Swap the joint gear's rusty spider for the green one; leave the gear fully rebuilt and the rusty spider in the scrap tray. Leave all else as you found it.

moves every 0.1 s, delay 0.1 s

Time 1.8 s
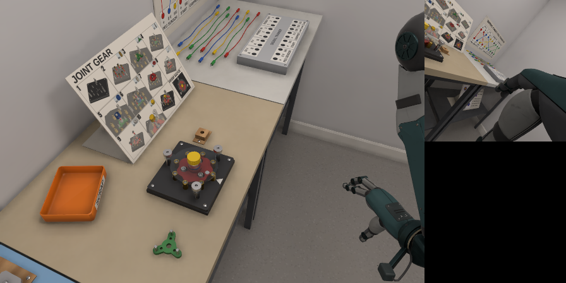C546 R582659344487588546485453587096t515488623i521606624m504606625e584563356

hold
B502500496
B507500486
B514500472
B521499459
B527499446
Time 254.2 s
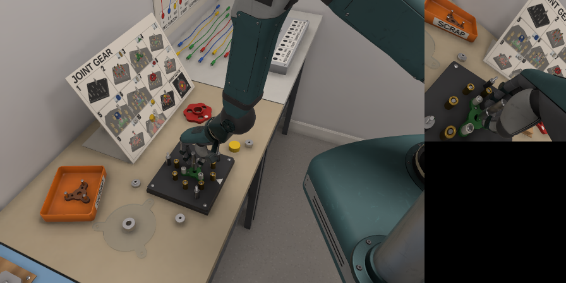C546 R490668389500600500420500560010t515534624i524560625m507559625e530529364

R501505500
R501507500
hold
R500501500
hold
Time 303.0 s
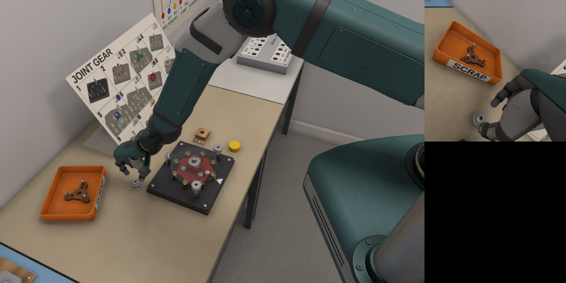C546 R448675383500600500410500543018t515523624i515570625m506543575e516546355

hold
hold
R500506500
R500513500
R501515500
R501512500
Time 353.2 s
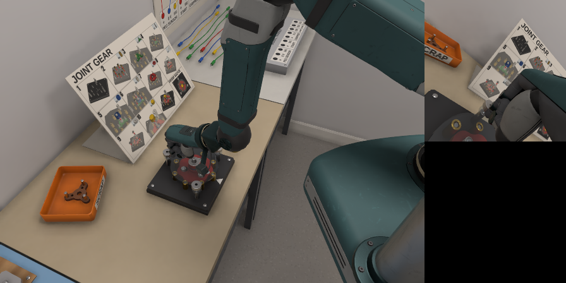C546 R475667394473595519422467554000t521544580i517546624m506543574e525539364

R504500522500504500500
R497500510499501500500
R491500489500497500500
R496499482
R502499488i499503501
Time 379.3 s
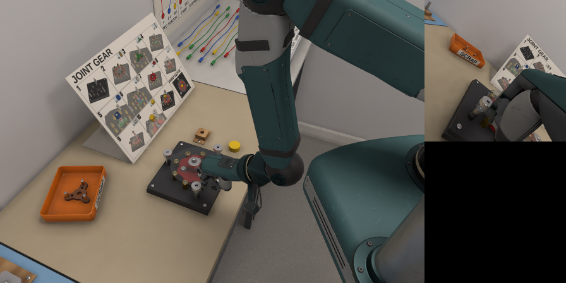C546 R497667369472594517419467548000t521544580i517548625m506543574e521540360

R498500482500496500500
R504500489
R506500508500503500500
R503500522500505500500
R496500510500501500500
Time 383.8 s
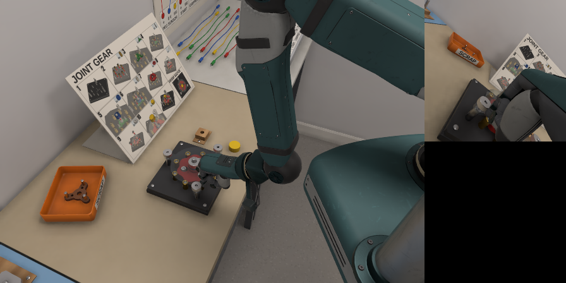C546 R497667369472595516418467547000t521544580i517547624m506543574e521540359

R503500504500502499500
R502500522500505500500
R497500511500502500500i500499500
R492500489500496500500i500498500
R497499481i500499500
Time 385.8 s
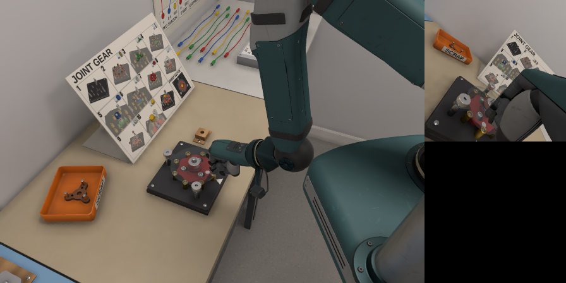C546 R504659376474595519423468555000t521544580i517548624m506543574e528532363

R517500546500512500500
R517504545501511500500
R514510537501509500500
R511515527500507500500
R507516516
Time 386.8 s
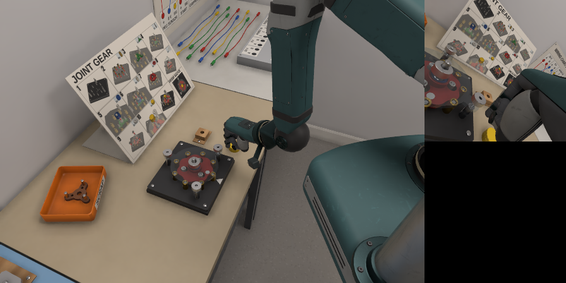C546 R514666402479595525439467572000t521544580i517548624m506543574e538538379

R499499500
R496499498500499500500
R489500490500496500500
R485500483500494500500
R492500482500495500500
R501500488i500502501
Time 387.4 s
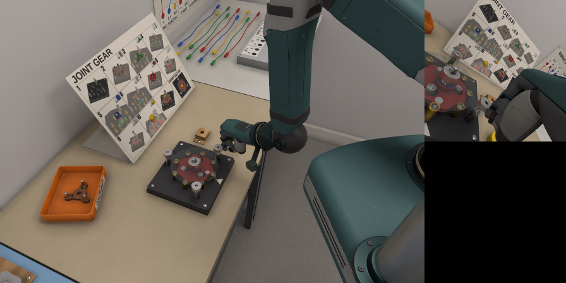C546 R510666399478595524435468569000t521544580i518545623m506543574e536538377

R508501506500503500500i500502501
R509500520500505500500i500501500
R499500510500501500500
R489500492500496500500
R492499483
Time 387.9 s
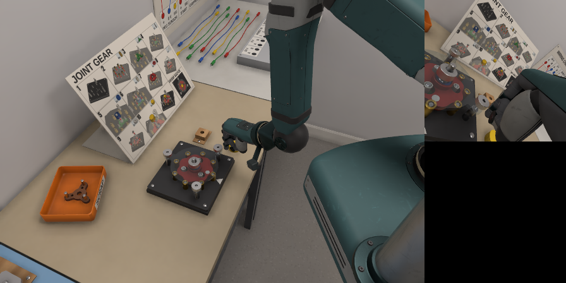C546 R512666400478595524436468570000t521544580i518546624m506543574e537538378

R501499488i500502501
R509500506500503500500i500502501
R509501520500505500500
R498500510500501500500i499502501
R489500492500497500500
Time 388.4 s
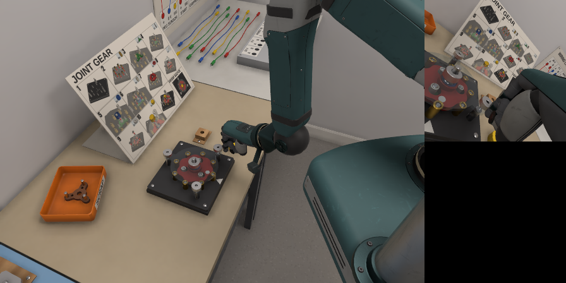C546 R512666400478595524437467570000t521544580i518547624m506543574e537538378

R493500484500496500500
R501500488i500503501
R508500506500502500500i500502501
R509500520500505500500
R499500510500502500500
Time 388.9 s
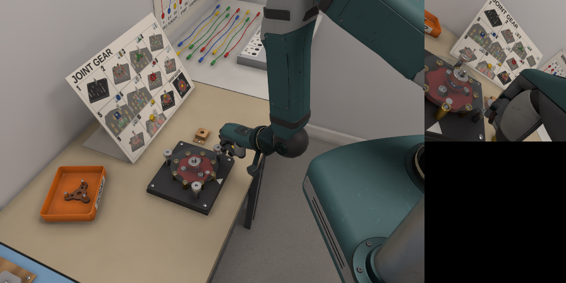C546 R511666397478595524435467569000t521544580i518547624m506543574e536538377

R489500492500497500500
R492500483500496500500
R500500488i499503501
R509500506500502500500
R510500521500505500500
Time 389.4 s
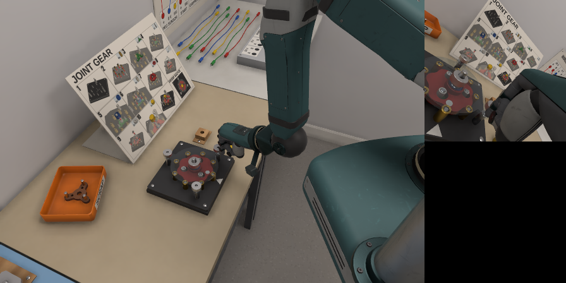C546 R510666396478595523434468568000t521544580i517548624m506543574e535538376

R499500510500501500500
R488500491500496500500
R492500483
R501500488i500502501
R509501506500503500500i500502501
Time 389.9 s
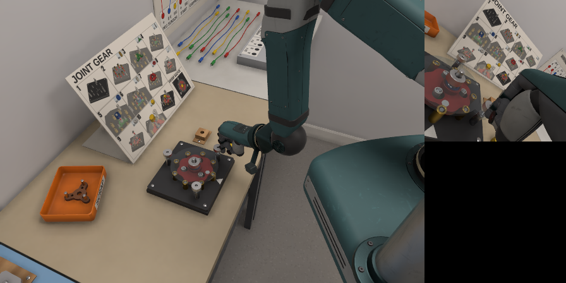C546 R509666397478595524434467568000t521544580i517546624m506543574e535538376

R509500521500505500500i500501500
R498500511500501500500
R488500492500496500500
R493500483
R502500488i499505502
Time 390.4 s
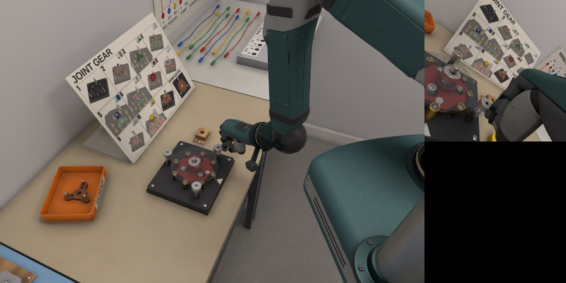C546 R510666399478595524435468569000t521544580i518544623m506543574e536538377

R509500506500503500500i500502501
R509500520500505500500
R498500510500501500500i500501500
R488500492500496500500
R493499483
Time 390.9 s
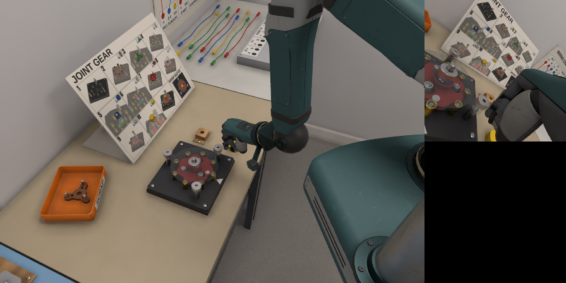C546 R511666400478595524437467570000t521544580i518547624m506543574e537538378

R502500488i499505502
R509501506500503500500i499502501
R509500521500505500500
R498500510500501500500i500501500
R488500491500496500500
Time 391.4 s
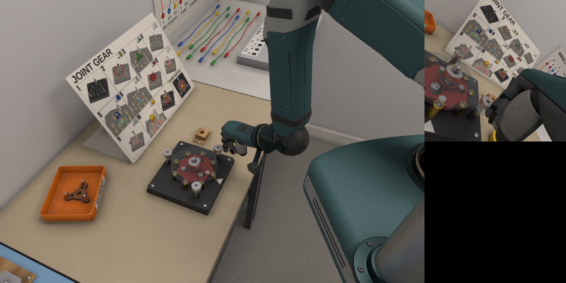C546 R512666400478595524437467570000t521544580i517547624m506543574e537538378

R493500483
R501500489
R509500506500502500500
R509500520500505500500
R498500510500501500500
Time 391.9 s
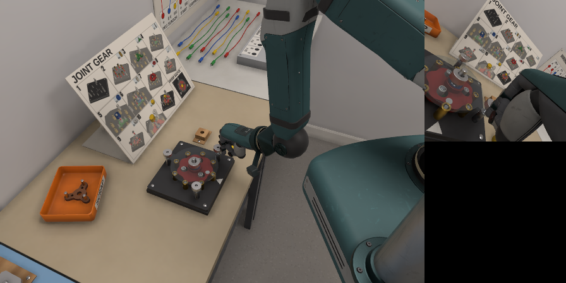C546 R511666397478595524435467569000t521544580i517548624m506543574e536538377

R488500492500496500500
R493499483i499503501
R501500488i499504502
R509501506500503500500
R509500520500505500500
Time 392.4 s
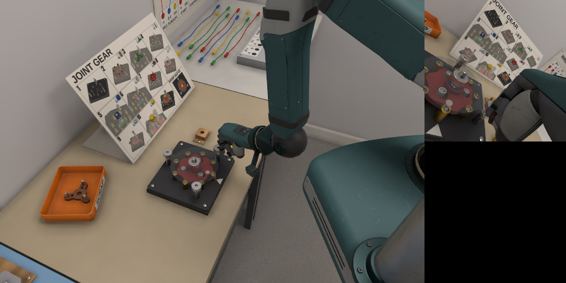C546 R510666396477595524434467568000t521544580i517549625m506543574e535538376

R498500510500501500500
R488500492500496500500
R493500483
R501500488
R508500506500502500500
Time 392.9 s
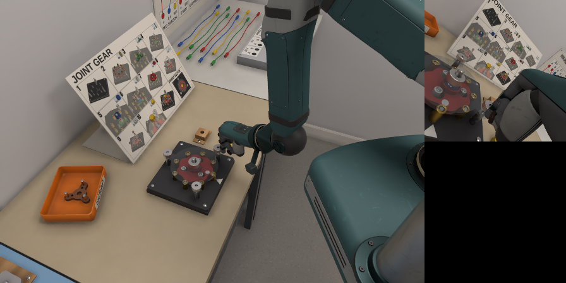C546 R510666397477594524435467568000t521544580i517547624m506543574e535538376

R509500521500505500500
R499500510500501500500
R489500491500496500500
R493500483
R501500489
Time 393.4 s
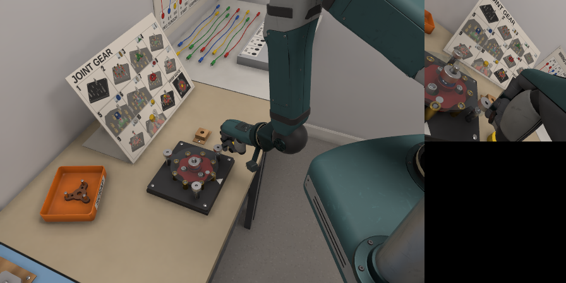C546 R510666399478595524435467569000t521544580i518545624m506543574e536538377

R510501507500503500500
R513500523500506500500
R509500519500505500500
R503499508
R501500501
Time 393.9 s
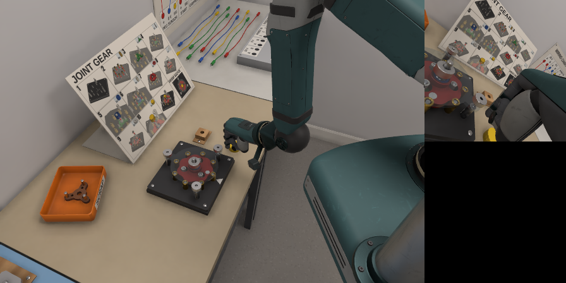C546 R514666402479594525438467572000t521544580i517548625m506543574e538538379

hold
hold
hold
R498500499
R496500498500499500500
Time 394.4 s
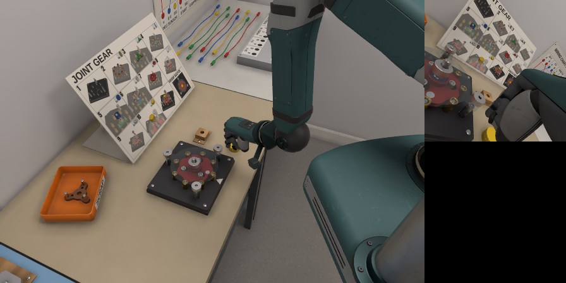C546 R514666402479594525439467572000t521544580i517548625m506543574e538538379

R490500491500496500500
R485500483500494500500
R492500481
R500500487
R507500506500502500500
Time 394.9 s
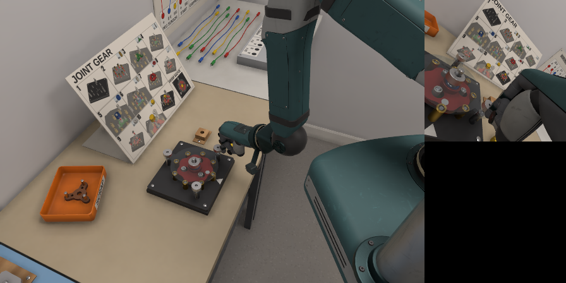C546 R510666397477594524435467568000t521544580i517547624m506543574e535538376

R509500521500505500500
R499500511500502500500
R488500491500496500500
R492500483
R501500488
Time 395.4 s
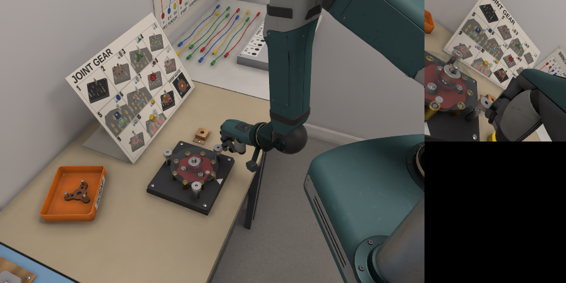C546 R510666399478595524435467569000t521544580i518544623m506543574e536538377

R509501506500503500500
R509500520500505500500
R498500510500501500500
R488499492500496500500
R493500483
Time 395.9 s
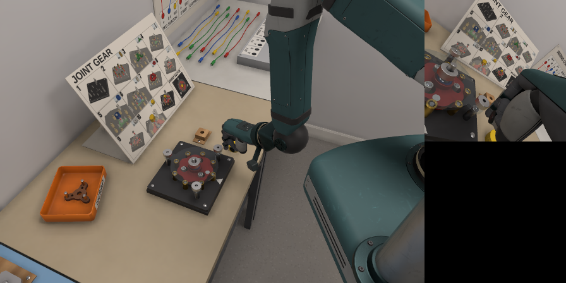C546 R511667400478594524437467570000t521544580i517548625m506543574e537538378

R500500488
R508501506500503500500
R509500521500505500500
R499500510500501500500
R489500491500496500500
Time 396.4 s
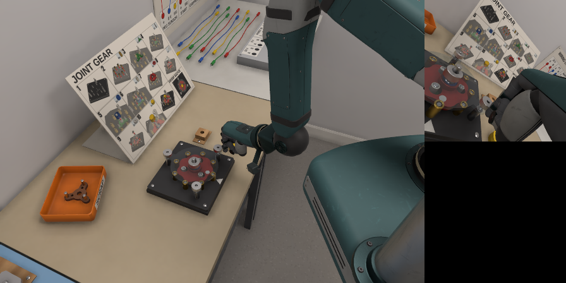C546 R512667400478595524437467570000t521544580i517548625m506543574e537539378

R493500483
R500500488
R508500506500502500500
R509500520500505500500
R499500510500501500500
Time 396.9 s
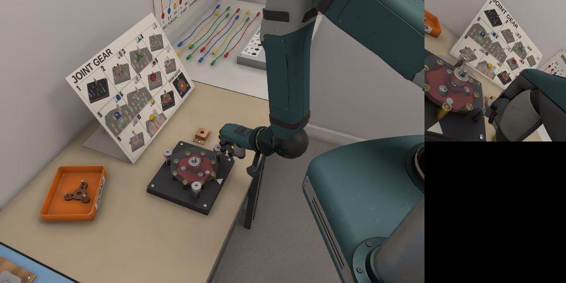C546 R511666397478594524435467569000t521544580i517548625m506543574e536539377

R489500492500497500500
R493500483500496500500
R501500488
R508501506500502500500
R509500521500505500500
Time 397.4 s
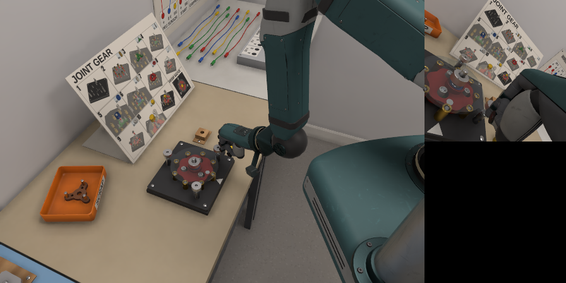C546 R510667396477595524434467568000t521544580i517548625m506543574e535539376

R499500511500502500500
R488500492500497500500
R492500482500496500500
R500500487
R508501506500502500500
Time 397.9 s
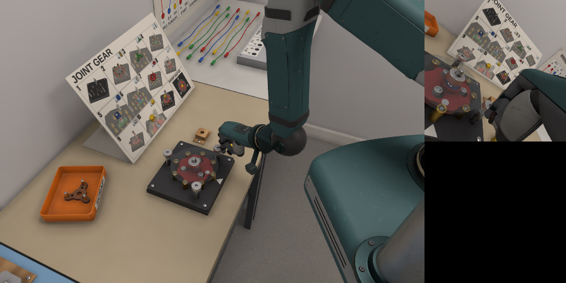C546 R510666397477594524435467568000t521544580i517547624m506543574e535539376

R510500521500505500500
R499500511500501500500
R488499492500496500500
R492500483
R500500488
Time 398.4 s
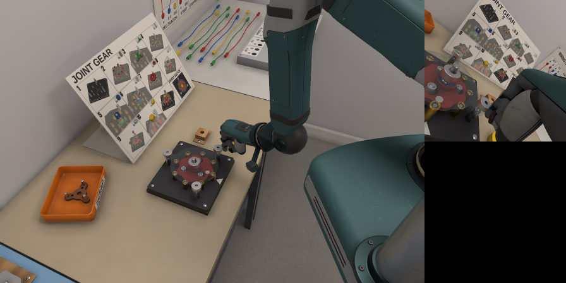C546 R510666399478595524435467569000t521544580i518544623m506543574e536538377

R509501506500502500500
R510500520500505500500
R499500510500501500500
R488500491500496500500
R492500483
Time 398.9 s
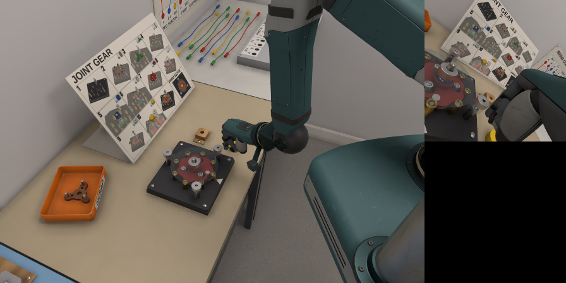C546 R512667400478594524437467570000t521544580i517548625m506543574e537539378

R500500488
R508500506500503500500
R510500520500505500500
R499500510500501500500
R488500492500496500500
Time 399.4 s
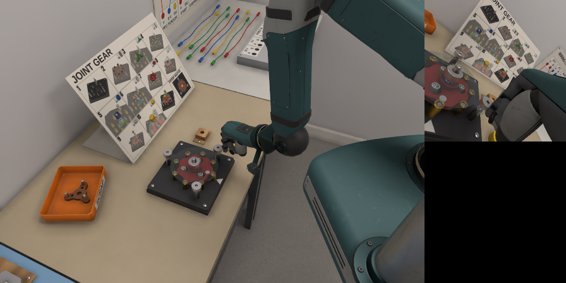C546 R512667400478594524437467570000t521544580i517548625m506543574e537539378

R492500483
R501500488
R509501506500503500500
R509500521500505500500
R498500510500501500500
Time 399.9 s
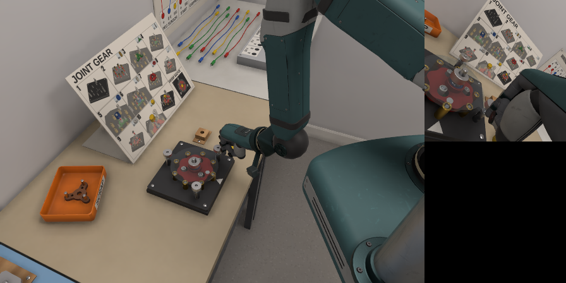C546 R511667397478594524435467569000t521544580i517548625m506543574e536539377

R488500492500496500500
R493500483
R501500488
R508501506500502500500
R509500521500505500500
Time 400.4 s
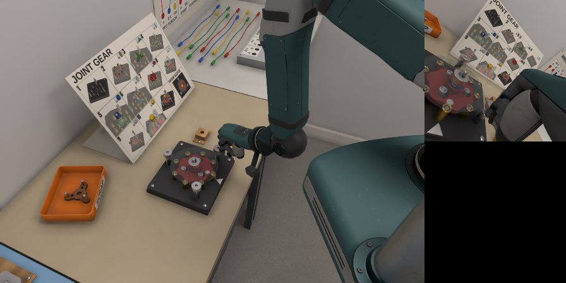C546 R510667396477595524434467568000t521544580i517548624m506543574e535539376

R499500510500501500500
R489500491500496500500
R493500483
R501500488
R510500507500503500500
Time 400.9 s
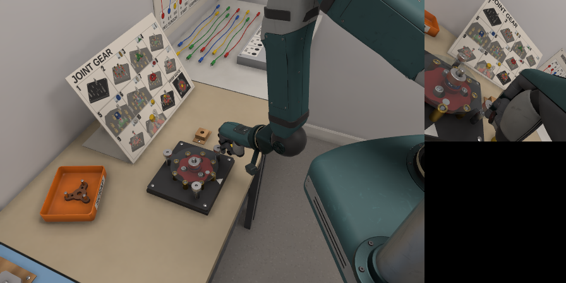C546 R510667397477594524434467568000t521544580i517547624m506543574e535539376

R513500523500506500500
R509500520500505500500
hold
R501500501
hold
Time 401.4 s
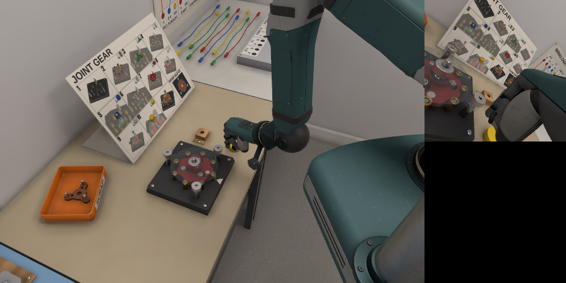C546 R513667402479594525439467572000t521544580i517548625m506543574e538539379

hold
hold
R498500499
R496500497500499500500
R490500491500496500500
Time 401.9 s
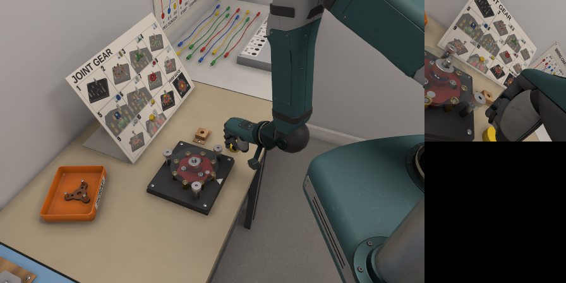C546 R513667402479594525438467572000t521544580i517548625m506543574e538539379

R485500484500494500500
R492500482
R500500487
R507501505500502500500
R509500520500505500500
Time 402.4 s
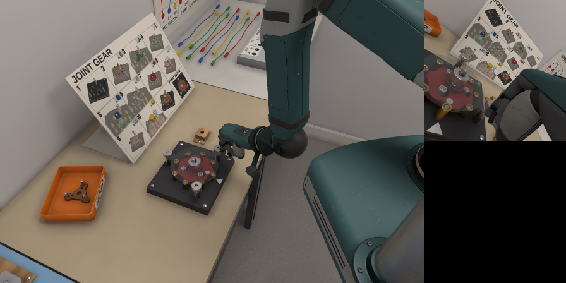C546 R510667396477595524434467568000t521544580i517548625m506543574e535539376

R499500511500502500500
R488499492500497500500
R492500483500496500500
R500500488
R509501506500502500500
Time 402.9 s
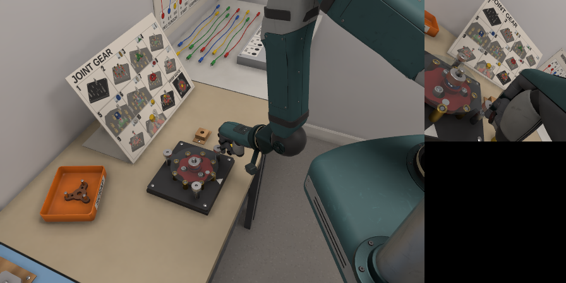C546 R509667397477594524435467568000t521544580i517547624m506543574e535539376

R510500520500505500500
R499500510500501500500
R488500492500496500500
R492500483
R501500488
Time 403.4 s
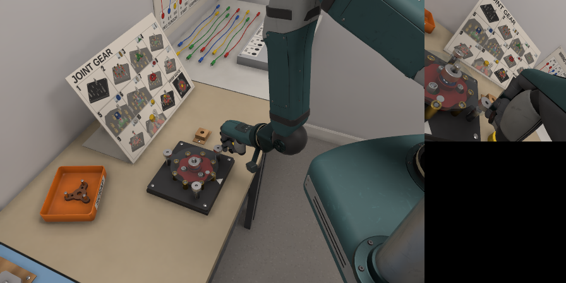C546 R510667399478595524435467569000t521544580i518544623m506543574e536539377

R508500506500503500500
R509500521500505500500
R499500510500501500500
R489500491500496500500
R493500483
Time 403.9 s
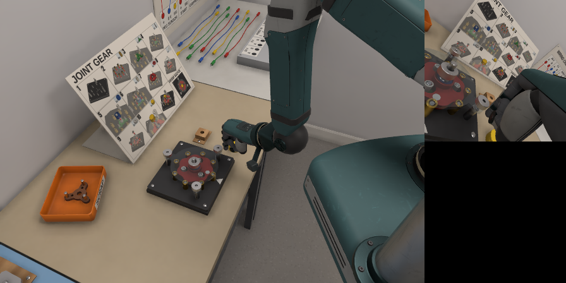C546 R511667400478594524437467570000t521544580i517548625m506543574e537539378

R500500488
R508500506500502500500
R509500521500505500500
R499500511500502500500
R489500492500496500500
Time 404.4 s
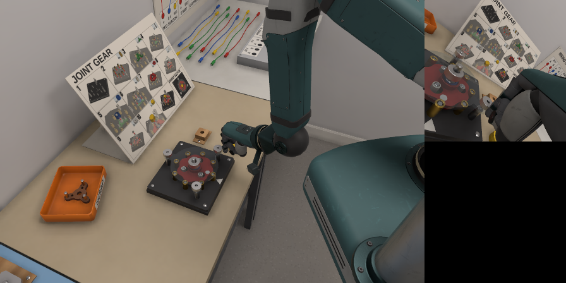C546 R512667400478594524437467570000t521544580i517548625m506543574e537539378

R492500483
R500500488
R508501506500503500500
R510500520500505500500
R499500510500501500500
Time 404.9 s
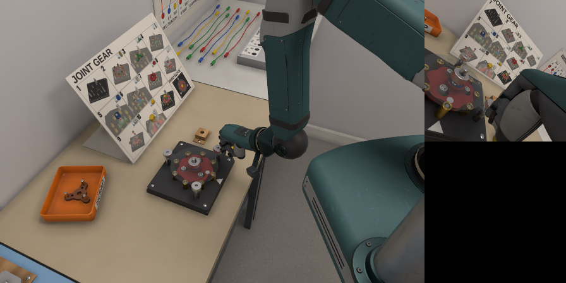C546 R511667397478594524435467569000t521544580i517548625m506543574e535539377

R488499491500496500500
R492500483
R501500488
R509501506500503500500
R509500521500505500500
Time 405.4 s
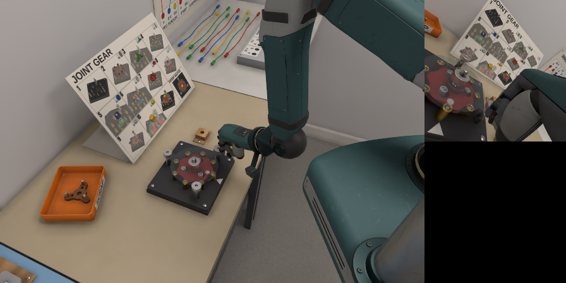C546 R510667396477595524434467568000t521544580i517548625m506543574e535539376

R498500510500501500500
R488500491500496500500
R493500483
R501500489
R510501507500503500500
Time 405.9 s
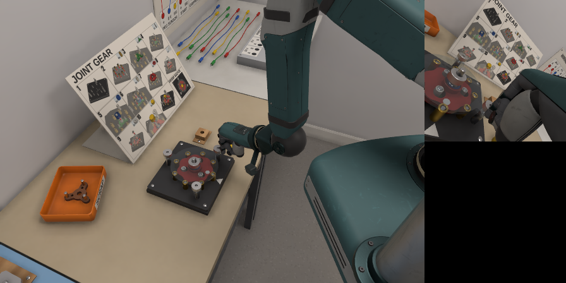C546 R509667397477594524435467568000t521544580i517547624m506543574e535539376

R513500523500506500500
R509500520500505500500
hold
hold
hold
